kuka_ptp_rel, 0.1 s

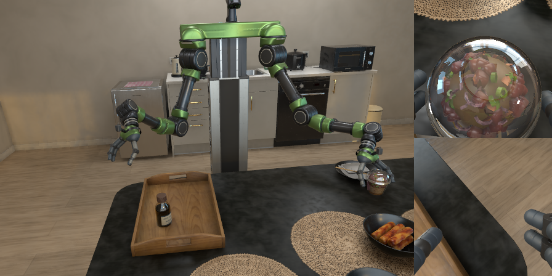R joints 44 21 105 45 -92 81, 578 -569 191, 53 -37 -77, -57 -82 1, 84, tips 0 -51 145, 12 50 147, -12 50 147. L joints 37 31 63 55 -87 43, 693 506 52, 67 6 -74, 9 -100 0, 114, tips 0 66 145, 12 -65 147, -12 -64 147. Torso joints 551. Camera 1724 -300 703, -93 8 -36, 10 99 -4

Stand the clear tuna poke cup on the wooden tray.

R: GRIP(85.0)
L: GRIP(112.4)
L: SET_thumb({thumb_x 0.0, thumb_y -2.3, thumb_z 0.1})
L: SET_index({index_x 0.0, index_y 2.7, index_z 0.2})
L: SET_middle({middle_x 0.0, middle_y 2.7, middle_z 0.2})
